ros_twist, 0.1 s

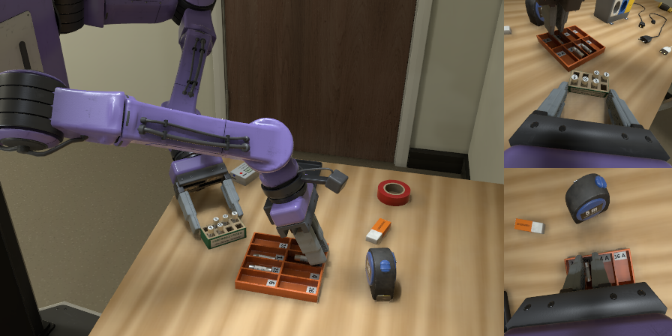R 691 28 836, 40 6 -91, 14 -99 0, 17. L 491 62 821, 63 -56 -54, -66 -75 0, 72. Camera 877 -688 1486, -32 77 -55, 93 38 -1

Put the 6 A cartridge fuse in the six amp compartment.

right_twist: {linear: {x: -0.059, y: 0.017, z: 0.037}, angular: {x: 0.05, y: -0.12, z: 0.53}}
right_gripper: {position: 0.017}
left_twist: {linear: {x: 0.000, y: 0.000, z: 0.000}, angular: {x: 0.00, y: 0.00, z: 0.00}}
left_gripper: {position: 0.062}
